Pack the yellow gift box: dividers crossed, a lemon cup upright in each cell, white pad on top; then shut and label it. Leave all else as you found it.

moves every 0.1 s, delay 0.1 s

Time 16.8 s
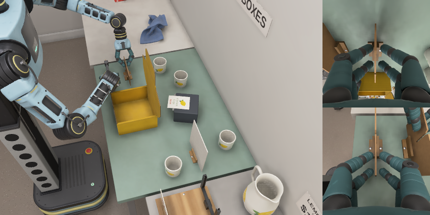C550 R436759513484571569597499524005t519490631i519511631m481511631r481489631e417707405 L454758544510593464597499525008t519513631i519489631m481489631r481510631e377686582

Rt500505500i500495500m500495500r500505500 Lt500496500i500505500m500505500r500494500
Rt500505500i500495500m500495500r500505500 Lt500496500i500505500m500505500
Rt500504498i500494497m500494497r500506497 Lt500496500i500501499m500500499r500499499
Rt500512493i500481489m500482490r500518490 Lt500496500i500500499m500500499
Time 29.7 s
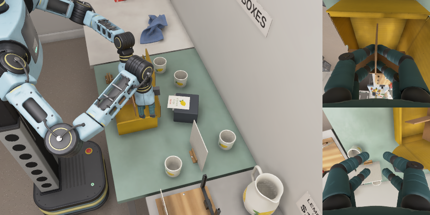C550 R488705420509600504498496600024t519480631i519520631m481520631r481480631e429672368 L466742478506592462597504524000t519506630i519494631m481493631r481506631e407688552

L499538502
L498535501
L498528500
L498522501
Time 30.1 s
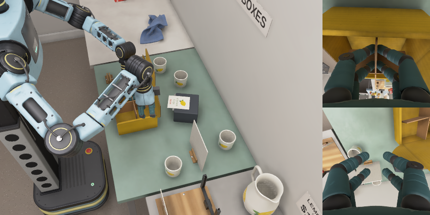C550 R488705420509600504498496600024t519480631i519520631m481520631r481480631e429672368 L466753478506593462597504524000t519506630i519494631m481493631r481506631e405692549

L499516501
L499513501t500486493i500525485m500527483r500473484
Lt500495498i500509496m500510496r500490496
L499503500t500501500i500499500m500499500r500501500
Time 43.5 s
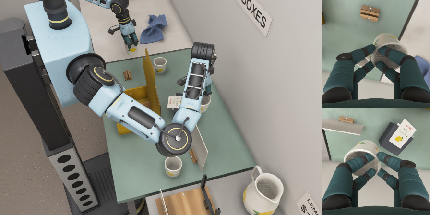C550 R536705441505599511458492590002t518490630i519508630m481508630r481491630e507675368 L465730548516599498458509590002t518510630i519492630m481490630r481507630e383660569

hold
hold
L499499498
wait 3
B499500499
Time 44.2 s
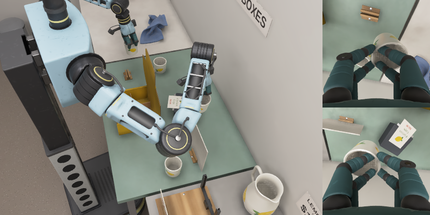C550 R536705441505599511458492590002t518490630i519508630m481508630r481491630e507675368 L465730548516599498458509590002t518510630i519492630m481490630r481507630e383660569

Li499521488m499520490r499480489 B491501489
B477502472
B462504455
L493496496501500499500 B454506446
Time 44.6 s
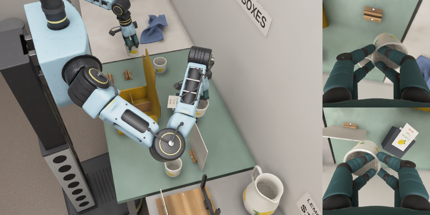C550 R529706430505599510464492593002t518490630i519508630m481508630r481491630e493675358 L465731542515599496465509593002t518510630i519492630m481490630r481507630e384659568

B455506447
L498499500 B464504457
B479502474
hold
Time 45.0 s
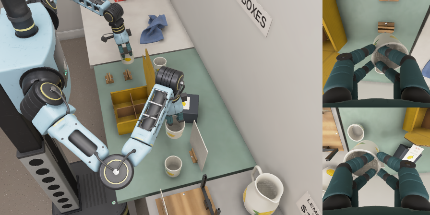C550 R508704409508599510477492597002t518490630i519508630m481508630r481491630e467675344 L459729528516599495477509597002t518510630i519492630m481490630r481507630e386660565

hold
hold
hold
Li499521488m499520490r499480489
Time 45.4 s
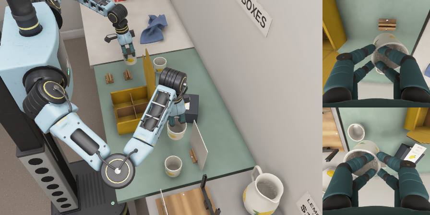C550 R511705410507599510476492597002t518490630i519508630m481508630r481491630e467675344 L462730529515599495477509597002t518510630i519492630m481490630r481507630e386660565

Li499521488m499520490r499480489
Li499521488m499520490r499480489
Li499521488m499520490r499480489
Li499521488m499520490r499480489
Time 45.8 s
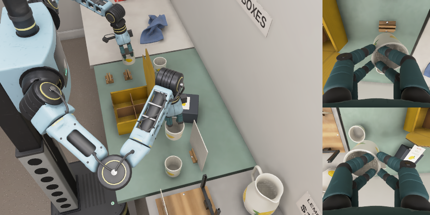C550 R510705410507599510476492597002t518490630i519508630m481508630r481491630e467675344 L461730529516599495477509597002t518510630i519492630m481490630r481507630e386660565

Li499521488m499520490r499480489
Li499521488m499520490r499480489
Li499521488m499520490r499480489
R497500500 Li499521488m499520490r499480489
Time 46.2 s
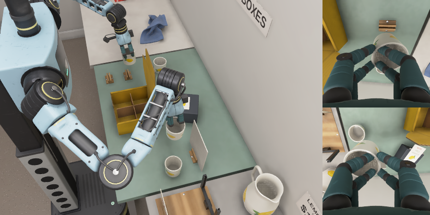C550 R510705410507599510476492597002t518490630i519508630m481508630r481491630e467675344 L461730529516599495477509597002t518510630i519492630m481490630r481507630e386660565

R491505504499500498500 Li499521488m499520490r499480489
R482511509498500495500 Li499521488m498520490r498480489
R471517515498499489500 Li498521488m498520490r498480489
R462520521500499485500 Li498521488m498520490r498480489
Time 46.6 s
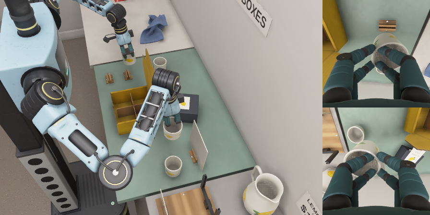C550 R506709413512599508476495597002t518490630i519508630m481508630r481491630e465677343 L462730529515599495477509597002t518510630i519492630m481490630r481507630e386660565

R455519527503499488500 Li498521488m498520490r498480489
R450518532504499495500 Li498521488m498520490r498480489
R448518537503500503500 Li498521488m498520490r498480489
R448518542502500509500 Li498521488m498520490r498480489
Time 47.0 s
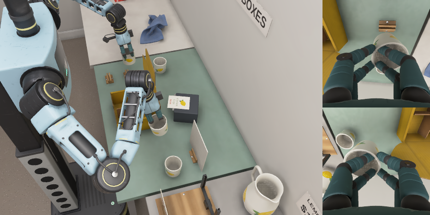C550 R490715424522597511475495597002t518490630i519508630m481508630r481491630e463683346 L461730529516599495477509597002t518510630i519492630m481490630r481507630e386660565

R449518546501500511500e511521543 Li498521488m498520490r498480489
R450519548500500510500e513516547 Li498521488m498520490r498480489
R452519550499500508500e516509550 Li498521488m498520490r498480489
R454520550498500506500e511510554 Lt502487494i498521488m498520490r498480489
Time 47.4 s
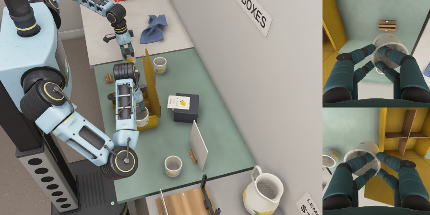C550 R472723441510599511476492597002t518490630i519508630m481508630r481491630e468690362 L461730529516599495477509597002t518510630i519492630m481490630r481507630e386660565

R460518546499500504500 Li498521488m498520490r498480489
R467516540 Li498521488m498520490r498480489
R476512529 Lt501487494i498521488m498519490r498480488
R484508519501500501500 Li498521488m498519490r498480488
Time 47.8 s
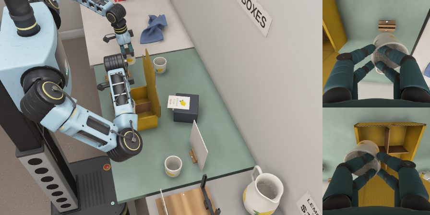C550 R460729457507599510476492597002t518490630i519508630m481508630r481491630e468694378 L461730529516599495477509597002t518510630i519492630m481491630r481507630e386660565

R492504509 Li498521488m498519490r498480488
R496501502i499480490m499481490r499520489 Li498521488m498519490r498480489
Li498521488m498519490r498480489
Li498521488m498519490r498480489
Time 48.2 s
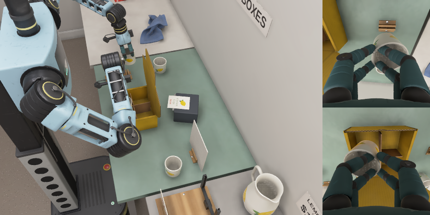C550 R459730459506599510476492597002t518490630i519508630m481508630r481491630e468695381 L461730529516599495477509597002t518510630i519492630m481491630r481507630e386660565

Li498521488m498519490r498480489
Li498521488m498519490r498480488
Li498521488m498519490r498480488
Li498521488m498519490r498480489
R500499498 Li498521488m498519490r498480489
Li498521488m498519490r498480489
Li498521488m498519490r498480488
Li498521488m498519490r498480488
Li498521488m498519490r498480489
Li498521488m498519490r498480489
R500505499 Li498521488m498519490r498480489
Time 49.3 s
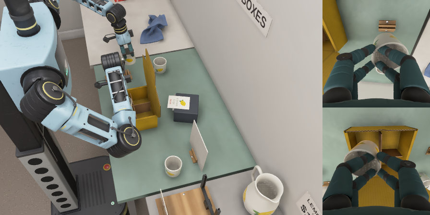C550 R459730459506599510476491597002t518490630i519508630m481508630r481491630e468695381 L461730529516599495477509597002t518510630i519492630m481491630r481507630e386660565

R501516500 Li498521488m498519490r498480488
R501527500 Li498521488m498519490r498480488
R501535500 Li498521488m498519490r498480489
R500538499 Li498521488m498519490r498480489
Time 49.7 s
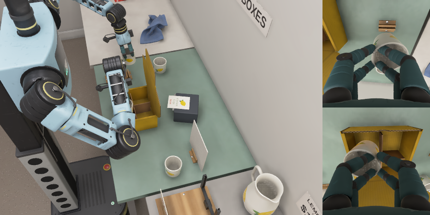C550 R459738460506599510476492597002t518490630i519508630m481508630r481491630e466696379 L461730529516599495477509597002t518510630i519492630m481491630r481507630e386660565

R500537498 Li498521488m498519490r498480489
R499532498 Li498521488m498519490r498480488
R499524498 Li498521488m498519490r498480488
R499517499 Li498521488m498519490r498480488
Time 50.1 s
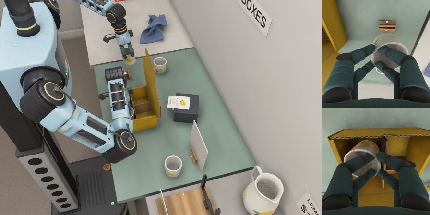C550 R459750460506599510476492597002t518490630i519508630m481508630r481491630e463699378 L461730529516599495477509597002t518510630i519492630m481491630r481507630e386660565

R499513499 Li498521488m498519490r498480489
R500510499t500508497i499490496m499490496r499511495 Li498521488m498519490r498480489
R499506499t500499500i500499500m500499500r500499500 Li498521488m498519490r498480489
Rt500498500i500502500m500502500r500498500 Li498521488m498519490r498480488
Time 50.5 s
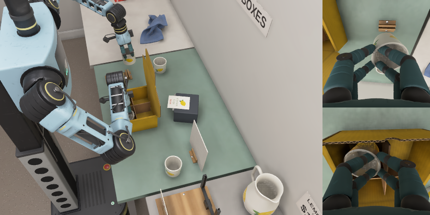C550 R460754460506599510476492597004t518489630i519509631m481509630r481491630e462700378 L461730529516599495477509597002t518510630i519492630m481491630r481507630e386660565

Rt500497500i500503500m500503500r500497500 Li498521488m498519490r498480488
Li498521487m498519490r498480488
Li498521488m498519490r498480489
Li498521488m498519490r498480489
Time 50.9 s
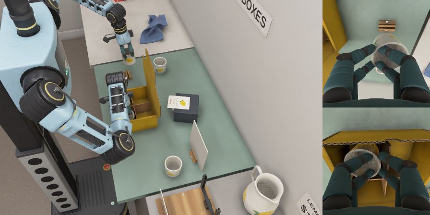C550 R459754460506599510476492597009t518486630i519512631m481512631r481488630e462700378 L461730529516599495477509597002t518510630i519492630m481491630r481507630e386660565

Rt500501500 Li498521488m498519490r498480488
R500494498 L498496493i498521488m498519490r498480488
R499484498 L497491483i498521488m498519490r498480488
R501473496t500495500i500507500m500506500r500494500 L499486468501500498500i498521488m498519490r498480488
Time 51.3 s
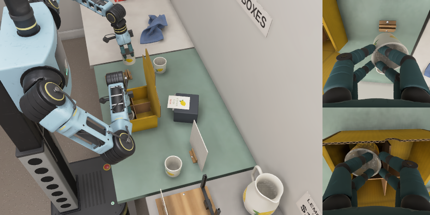C550 R459751460506599510476492597009t518487630i519512631m481513631r481488630e463699378 L461729526516599495477509597002t518510630i519492630m481491630r481507630e386661565

R503464491t500494500m500507500r500493500 L504482454501500496500i498521488m498519490r498480488
R512465479502500499500i500507500r500493500 L510485441500500497500i498521488m498519490r498480488
R522474461503500497500t501497500r500496501 L514494432499499500500i498521488m498519490r498480488
R534483448505500494500 L518503426498499502500i498521488m498519490r498480488
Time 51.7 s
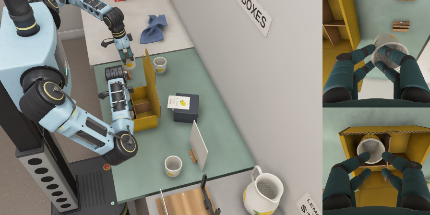C550 R464740451509599513476489597022t518481630i519519631m481519631r481481631e465696371 L464725506518598495476509597002t518510630i519492630m481491630r481507630e396673562

R542489441506500491500 L522509424499500503500i498521488m498519490r498480488
R546491442506500489500 L524510429i498521488m498519490r498480488
R548493444504500487500 L525509438501500501500i498521488m498519490r498480488
R549495447501500487500 L521507452501500500500i498521488m498519490r498480488
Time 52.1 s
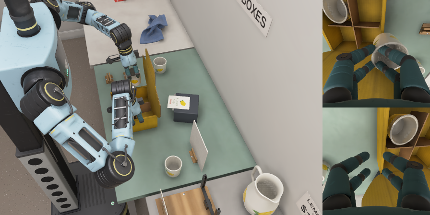C550 R481737431522596519474486596023t519480630i519520631m481519631r481480631e462686347 L472729482515599495476508597002t518510630i519492630m481491630r481507630e416689546

R550498448497501490500 L516504467i498521488m498519490r498480488
R549502449494501496500 L510502482i498521488m498519490r498480488
R548506449491501504500 L504501492i498521488m498519490r498480488
R545508451490501510500 Li498521488m498519490r498480488
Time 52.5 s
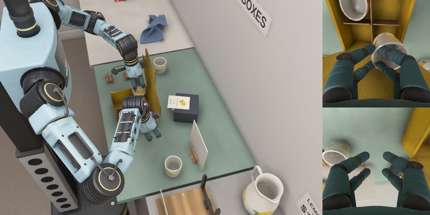C550 R496738415525596514474493596023t519480630i519520631m481519631r481480631e458676335 L476730475515599496476508597002t518510630i519492630m481491630r481507630e424692538

R541509454491500515500 Li498521488m498519490r498480488
R534508463494500514500 Li498521488m498519490r498480488
R525506473497500510500 Li498521488m498519490r498480488
R515503485 Li498521488m498519490r498480488
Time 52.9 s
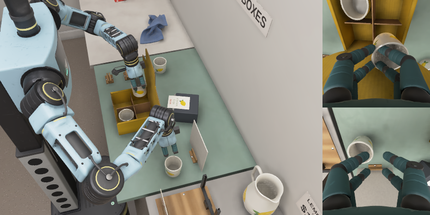C550 R508742400509599506475496597023t519480630i519520631m481519631r481480631e460673335 L476730475515599495476508597002t518510630i519492630m481491630r481507630e423692538

R506501493 Li498521488m498519490r498480488
Li498521488m498519490r498480488
Li498521488m498519490r498480488
Li498521488m498519490r498480488
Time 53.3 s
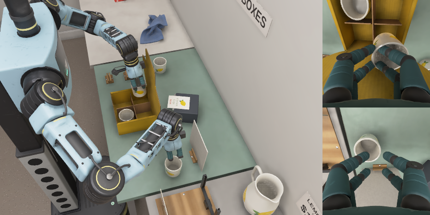C550 R510742398508599506475496597023t519480630i519520631m481519631r481480631e460673335 L476730475515599495476508597002t518510630i519492630m481491630r481507630e423692538

Li498521488m498519490r498480488
Li498521488m498519490r498480488
Li498521488m498519490r498480488
R498499502 L499499501i498521488m498519490r498480488
Li498521488m498519490r498480489
Li498521488m498519490r498480489
Li498521488m498519490r498480488
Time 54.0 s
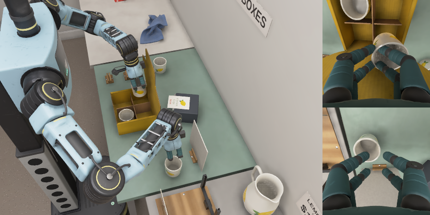C550 R510742399508599506475496597023t519480630i519520631m481519631r481480631e460673335 L476730475515599495476508597002t518510630i519492630m481491630r481507630e423692538

Li498521488m498519490r498480488
Li498521488m498519490r498480488
L499500501i498521488m498519490r498480488
L501509503i498521488m498519490r498480488
R499501501 L502521505i498521488m498519490r498480488
R498511501500500501500 L502532504i498521488m498519490r498480489
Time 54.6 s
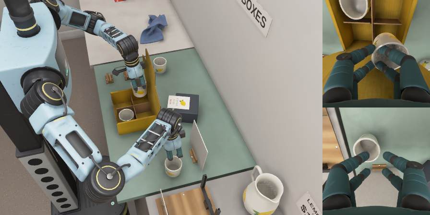C550 R510742399508599506475496597023t519480630i519520631m481519631r481480631e460673335 L477733476515599495476508597002t518510630i519492630m481491630r481507630e423692539

R497521501 L500537502i498521488m498519490r498480489
R497526500 L500538501i498521488m498519490r498480488
R498524500 L498536501i498521488m497519490r498480488
R498520500e503505506 L498528501i498521488m497519490r498480488
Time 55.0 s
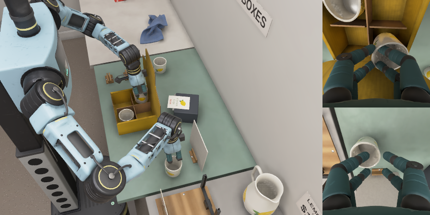C550 R510750399507600506475496597023t519480630i519520631m481519631r481480631e460676337 L477747477515599495476508597002t518510630i519492630m481491630r481507630e420695538

R498517500 L498521501500500499500i498521488m497519490r498480488
R499514500 L499515500i498521488m497519490r498480488
R499512500 L499512500i498521488m497519490r498480488
L499507500i498521488m497519490r497480488
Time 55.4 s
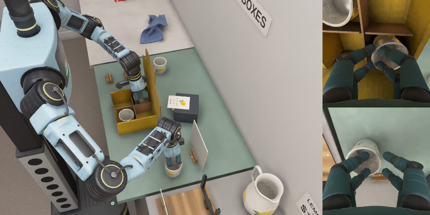C550 R510756399507600506475496597023t519480630i519520631m481519631r481480631e461677338 L477754477516599495476509597002t518510630i519492630m481491630r481507630e418697537

R498503500 L499503500i498521488m497519490r497480488
Li498521488m497519490r497480488
Rt500504500i500495500m500496500r500505500 Lt501490496i498516492m498515493r498484492
Lt500497499i499506498m499505498r499495498
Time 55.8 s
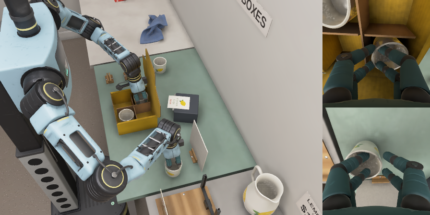C550 R509757399507600506475496597020t519482631i519518631m481518631r481482631e460678338 L477755477516599495476509597002t518510630i519492630m481490630r481508630e418697537

Rt500504501r500505500 Lt500501500i500499500m500499500r500501500
Rt500504501i500495500m500496501r500505500 Lt500503500i500497500m500497500r500503500
Rt500504500i500495500m500496500r500505500 Lm500497500
Rt500505500m500496500r500505500
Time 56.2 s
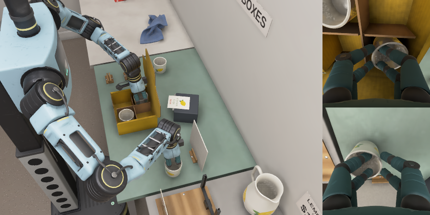C550 R509757399507600506475496597011t519486631i519513631m481515631r481487631e460677338 L477754477516599495476509597008t518513630i519489630m481488630r481511631e418697537

Rt500506500i500495500m500495500r500505500 Li500499500
Ri500501500m500495500r500505500
Rt500502500i500501500m500501500r500506500
Rt500503499i500497499m500498499r500503499
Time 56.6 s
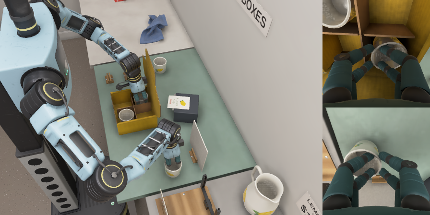C550 R509757399507600506475496597007t519490632i519514632m481513632r481491632e461677338 L477754477516599495476508597009t518513630i519488630m481486631r481511630e418697537

R499500501t500508496i500486495m500488495r500510495
Rt500513494i500478490m500478490r500517491
Rt500516491i500474486m500474486r500523486
Rt500516492r500522487
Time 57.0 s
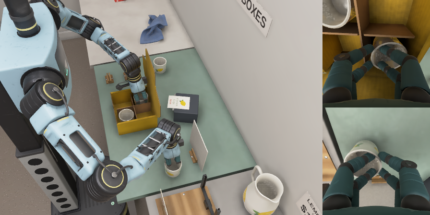C550 R509757399507600506475496597002t519492631i519510631m481510631r481493631e461678338 L477754477516599495476509597009t518513630i519488630m481486631r481511630e418697537

Ri500476487
Rm500477487
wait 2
R497486502 L499490500
R493474506500501499500 L498479501t500505500i500494500m500496500r500507500
